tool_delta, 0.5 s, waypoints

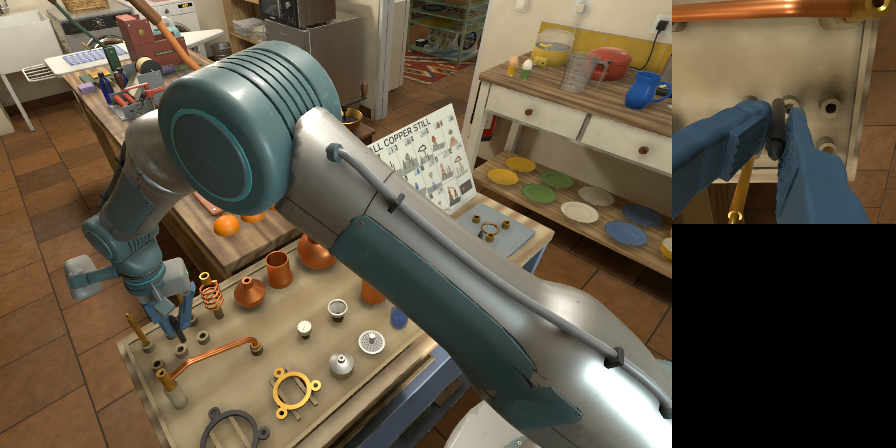R -328 610 414, -1 100 0, -92 -1 -39, 11. Base. Camera 738, -2 66 75, 100 3 0

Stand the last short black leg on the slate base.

R511309452501501500489 B500500500
